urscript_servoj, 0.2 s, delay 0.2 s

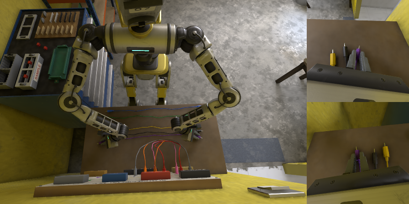R joints 78 17 -127 82 -121 89 -25, 458 -241 16, 19 -68 -71, -96 -26 0, 12. L joints 75 37 -123 97 -135 91 -25, 411 329 16, 18 69 -70, 97 -25 0, 12. Torso joints 450. Base. Camera 552 64 952, -36 -1 -93, -2 100 0
servoj([1.3689, 0.3024, -2.2164, 1.4249, -2.1123, 1.5468, -0.4383]) # right
rq_move(226) # right
servoj([1.3060, 0.6446, -2.1474, 1.6917, -2.3477, 1.5945, -0.4387]) # left
rq_move(226) # left
set_torso([0.450])
set_base([0.000, 0.000, 0.0000])

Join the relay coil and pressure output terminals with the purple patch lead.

servoj([1.3833, 0.3106, -2.2125, 1.4461, -2.1081, 1.5539, -0.4372]) # right
rq_move(254) # right
servoj([1.3178, 0.6543, -2.1454, 1.7101, -2.3425, 1.6010, -0.4418]) # left
rq_move(254) # left
